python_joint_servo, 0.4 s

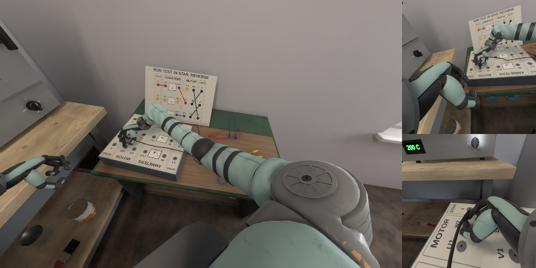R joints 59 10 -6 45 93 -84 13, 609 -15 99, -42 60 -69, 84 54 -4, 2, tips 15 28 91, 16 47 91, 6 38 53. L joints 36 38 -10 122 91 -102 70, 468 133 224, -15 -45 -88, -95 31 0, 12, tips 14 -22 90, 14 -57 92, 6 -37 62. Torso joints 216. Base. Head -36 41. Camera 143 -49 612, 50 -44 -75, -57 -81 9
right.servo_j([1.034, 0.177, -0.111, 0.780, 1.618, -1.458, 0.232])
right.gripper.move(0.002)
right.move_thumb(0.015, 0.028, 0.091)
right.move_index(0.016, 0.047, 0.091)
right.move_middle(0.006, 0.038, 0.053)
left.servo_j([0.620, 0.670, -0.167, 2.127, 1.591, -1.778, 1.227])
left.gripper.move(0.012)
left.move_thumb(0.014, -0.022, 0.090)
left.move_index(0.014, -0.057, 0.092)
left.move_middle(0.006, -0.037, 0.062)
torso.move(0.216)
base.move(0.000, 0.000, 0.000)
head.move(-0.620, 0.718)

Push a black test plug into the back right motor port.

right.servo_j([1.034, 0.167, -0.113, 0.755, 1.609, -1.442, 0.207])
right.gripper.move(0.000)
right.move_thumb(0.017, 0.047, 0.079)
right.move_index(0.019, 0.031, 0.081)
left.servo_j([0.622, 0.672, -0.166, 2.129, 1.593, -1.780, 1.230])
left.gripper.move(0.011)
left.move_thumb(0.014, -0.023, 0.090)
left.move_index(0.014, -0.057, 0.091)
left.move_middle(0.005, -0.037, 0.062)
head.move(-0.619, 0.718)
